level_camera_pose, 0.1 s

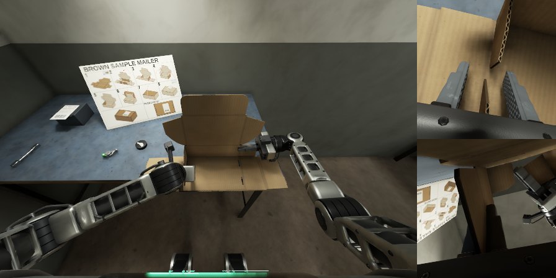R 133 459 354, -99 17 -1, 1 -2 -100, 2. L -99 482 262, -1 84 54, 100 0 1, 44. Base. Head 0 49. Camera 518, 0 75 66, 100 0 0
R533615339401517499501498400002 L475620315499584554600500501044 B500500500 E500500

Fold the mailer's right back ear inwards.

R533615339401517499501498400000 L475623316499584554600500501044 E501500
